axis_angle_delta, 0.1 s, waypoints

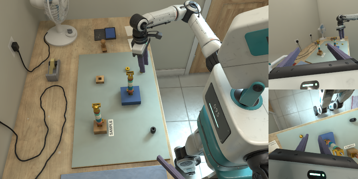R 342 -395 157, -13 7 -99, 43 90 1, 45. L 424 175 293, 56 -83 -7, -83 -55 -6, 128. Base. Camera 488 386 1015, -7 -60 -80, -99 11 1

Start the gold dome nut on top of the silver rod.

right position: -0.1 -2.9 -1.8; rotation: -0.23 -0.23 -0.95 5.0; gripper: 4.4
left position: 0.0 0.0 0.0; rotation: 0.06 -0.04 1.00 0.1
base: 0.0 0.0 0.0
